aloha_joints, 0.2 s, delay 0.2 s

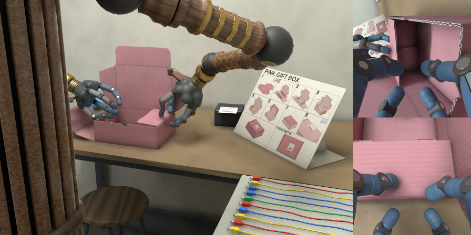R joints 56 70 -108 96 100 -51 76, 652 -137 99, 1 61 -79, 71 -56 -43, 62, tips 0 -41 179, 30 9 171, 0 41 179, -42 0 179. L joints 68 48 -100 92 114 -61 -40, 609 95 118, 0 -92 -40, -69 29 -66, 42, tips 0 31 179, 30 0 179, 0 -30 179, -31 -1 179. Torso joints 431. Base. Camera -821 -730 626, 88 34 -32, 36 -93 -1
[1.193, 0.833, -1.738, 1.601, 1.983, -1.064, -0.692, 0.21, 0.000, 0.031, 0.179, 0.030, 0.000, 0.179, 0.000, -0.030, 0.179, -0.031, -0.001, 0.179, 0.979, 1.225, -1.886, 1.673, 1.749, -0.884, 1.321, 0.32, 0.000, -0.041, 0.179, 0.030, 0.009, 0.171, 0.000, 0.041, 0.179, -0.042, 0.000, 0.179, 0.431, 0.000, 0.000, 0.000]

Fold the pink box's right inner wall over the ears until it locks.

[1.191, 0.807, -1.732, 1.567, 2.000, -1.075, -0.732, 0.25, 0.000, 0.037, 0.181, 0.030, 0.000, 0.179, 0.000, -0.029, 0.179, -0.037, 0.004, 0.181, 0.750, 1.383, -1.997, 1.707, 1.496, -0.935, 1.733, 0.23, 0.000, -0.032, 0.179, 0.038, 0.000, 0.179, 0.000, 0.032, 0.179, -0.033, 0.000, 0.179, 0.430, 0.000, 0.000, 0.001]
